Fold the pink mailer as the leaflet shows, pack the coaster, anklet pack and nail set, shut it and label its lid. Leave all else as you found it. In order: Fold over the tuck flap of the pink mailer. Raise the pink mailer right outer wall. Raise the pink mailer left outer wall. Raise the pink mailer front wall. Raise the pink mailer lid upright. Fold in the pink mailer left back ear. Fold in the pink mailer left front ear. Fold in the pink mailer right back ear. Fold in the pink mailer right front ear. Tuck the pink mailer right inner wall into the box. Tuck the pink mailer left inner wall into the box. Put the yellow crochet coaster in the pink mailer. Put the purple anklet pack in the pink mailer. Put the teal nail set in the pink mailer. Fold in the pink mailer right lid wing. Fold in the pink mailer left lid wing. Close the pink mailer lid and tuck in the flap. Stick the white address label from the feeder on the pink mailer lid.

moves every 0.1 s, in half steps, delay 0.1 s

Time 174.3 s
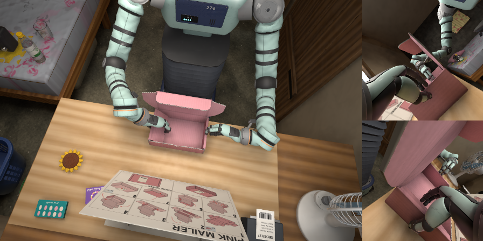C567 R484703325500600500599500484049t513509604i517570605m504570605e437687388 L535695318432573510572569488013t513473605i518448605m504448605e599695376

R494502502501500504500t500501500i500499500
R493502501501500504500t500507500i500495500m500497499 Li500501500
R493500501501500504500 Lm500511496
R493500501t500506500i500494500 Lm500512496
R493498501t500505500i500494500m500496500 Li501500500
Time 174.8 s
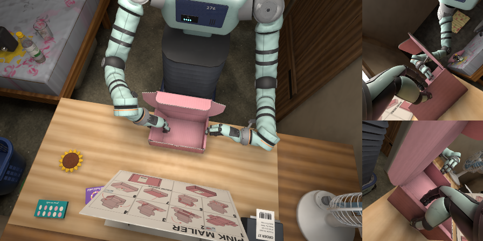C567 R483703325496600500599504484042t513514604i517568605m503569605e437687388 L535695318432573510572569488012t513473605i517449605m504447605e599695376

R491498502499500496500m500496500 L495518504
R490498500499500493500t500504499i500494499m500496500
R490498500498500488500t500504499i500494499m500496500
R490500503497500487500t500504499i500494499m500496500
R490500503499500486500 Li500500501
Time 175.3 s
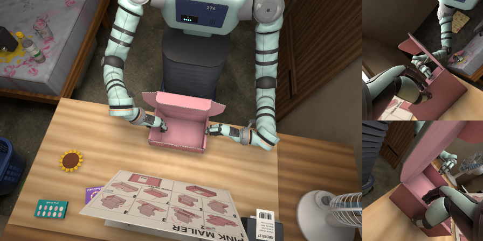C567 R481703326503600499599497484032t513520604i517564605m503565605e436688390 L535695318432573510572569488012t513473605i518449605m504448605e599695376

R488500502499500483500t500502500i500495500m500496500
R488500502498500481500t500502500i500495500
R491500502496500485500 Lm501513497
Rt500504500i500494499m500496499
Rt500505499i500493499m500495499
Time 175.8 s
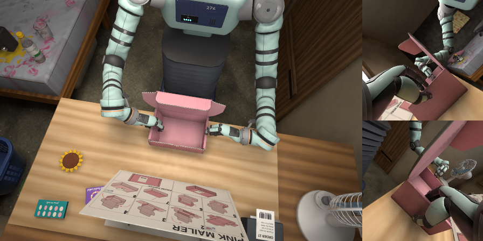C567 R480704326517599497597483484027t513523603i517562605m503563605e435691394 L535695318432573510572569488013t513473605i518449606m504448605e599695376

Rt501506499i500492499m500495499 L500498500500500500500
Rt501506499i500492499m500495499 L498498501i500500499
Rt501506499i500492499m500495499
Rt500507498i500490498m500494499 Lm499509496
Rt500508498i500489498m500493499 Lm499508496
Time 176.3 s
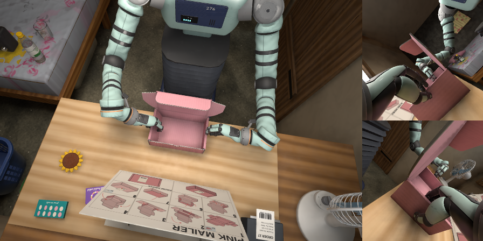C567 R479704326517598497597483484018t513528603i518558605m503559605e435691394 L535694318431572510571569488010t513473605i518449605m505452606e599695376

Rt501510497i500489497 Lm499507496
Rt501511496i500488497m500493498 Lm500506496
Rt501513496 L498512501501500494500m500505496
R497498502500500497500i499487496 L497522502501500492500m500505497
R495498504499500493500t501514495m501493497 L497524502503500490500m500505498
R497498502498500488500t502515494i499486495m501492497 Lm500507498
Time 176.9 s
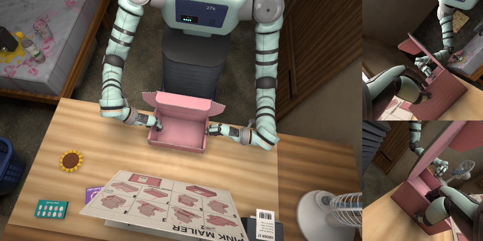C567 R479703326519598497597480484017t513528603i518557605m503558605e435691395 L535695318433574510573568488013t513473605i518448605m503447604e599695375

R497498500500500490500
R497498500t502517493i500485495 Lm501509499
hold
Rt502518493i499484495m500491497
Rt502519492i499483494 Lm500510500
Rt502520491i499482494m500490496 Li499502501
Lm500511500
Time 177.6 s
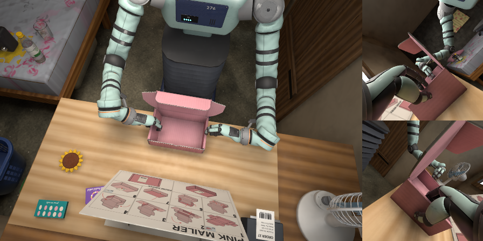C567 R479703326523597496596476484016t513529603i517557605m504558605e435692395 L535695318433574510573568488014t513473605i518447605m503447604e599695375

Rt503522490i499481493 Lm501511499
R500498500499498496500 Li500502500
R497498500498498491500t503524489i500480493m500489496 Li500502499m501511498
R497498500497500487500
R498498501499500486500
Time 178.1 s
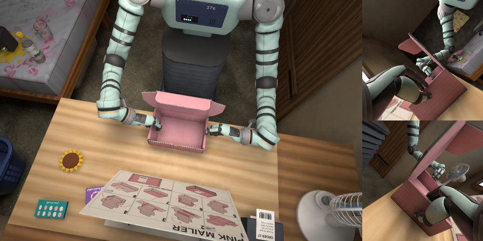C567 R479704326527596496595472485014t513529603i517555605m504556605e436693396 L535695318433574510573568488013t513473605i517448606m503447606e599695375

R500498500499500486500 Li500502499m501511498
R500498500497500487500 Li500501499
R502496499498500488500i499487494m500496498 Lm500511498
R504496499499500493500t503524488i499487494m500494498 Lm500511498
hold
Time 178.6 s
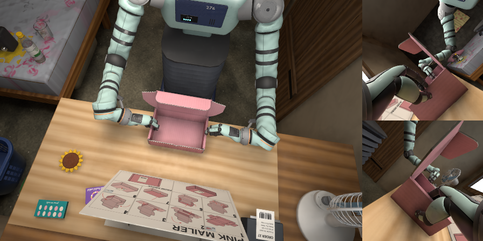C567 R478704326537593494591462485005t513532602i518549604m504550603e436694398 L535695318433574510573568488012t513473605i517450605m504448605e599695375

R504498499 Li501500500
Li501499500
hold
hold
R520492497503500520500t502514494i498492497m500496498
R532490495507500541500t500501500i500499500m500499500
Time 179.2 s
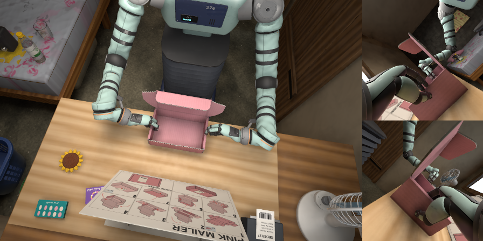C567 R478704326536593494592464485005t513532602i519549604m503550603e436694398 L535695318433574510573568488012t513473605i518449605m503448605e599695375

R532494495506498543500t500501499i500502500m500502500e503472462
R525500496507498541500t500504499i501505501m500504501e505476465
R518504496507500541500t500506498i501505501m500505501 Li499500501
R513506497506500539500t500507498i501504501m500504501 Lm500510498
R509504498504500525500t500502498i500509501m500508501
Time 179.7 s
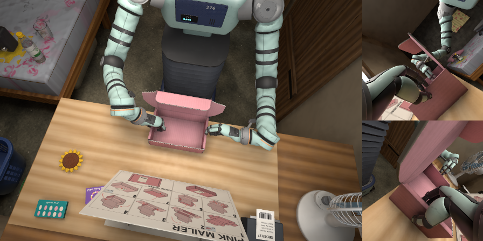C567 R482704326496600500599504484019t513519605i519551604m503552604e435687389 L535695318433574510573568488012t513473605i518449605m503448605e599695375

Rt500501499i499508501m500507501
Ri499507501m500506501 Lm501510498
Rt500502500m500504501
Rt500502500i499498500m500498500 Li501500499
R500500500500500503500t500501500i499496500m500496500
